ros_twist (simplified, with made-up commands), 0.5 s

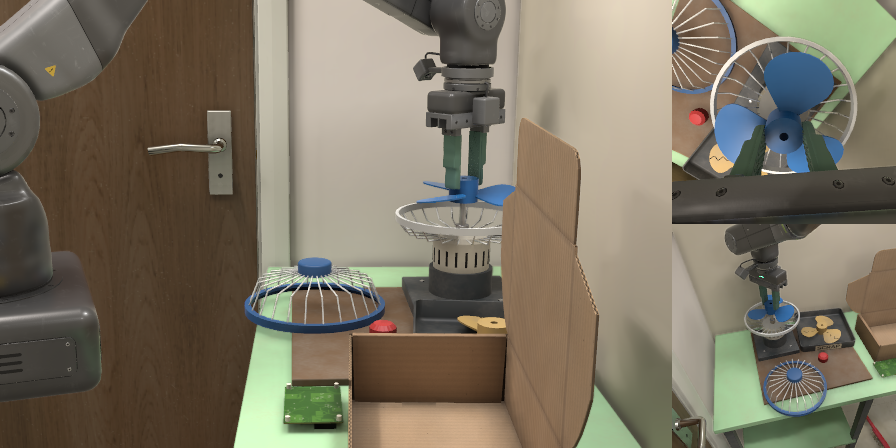R 687 100 191, 0 0 -100, 93 37 0, 36. Camera 104 -1015 416, 33 92 -23, 94 -33 0

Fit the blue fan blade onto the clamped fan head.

twist: {linear: {x: 0.000, y: 0.001, z: -0.040}, angular: {x: 0.00, y: 0.00, z: 0.00}}
gripper: {position: 0.000}
